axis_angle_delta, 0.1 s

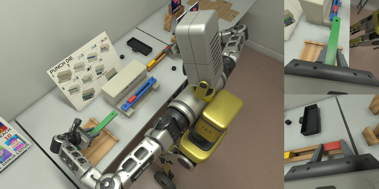R 499 -389 862, 77 4 -63, 5 -100 0, 53. L 341 398 954, 3 -72 -69, -100 -4 0, 30. Base. Camera -95 520 1863, 38 -41 -83, -74 -68 0

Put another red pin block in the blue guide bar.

right position: 0.0 -0.1 -0.1; rotation: 0.12 0.69 -0.71 0.3; gripper: 4.3
left position: 0.2 -0.2 0.4; rotation: -0.53 -0.85 -0.08 0.1; gripper: 0.1
base: 0.0 0.0 0.0
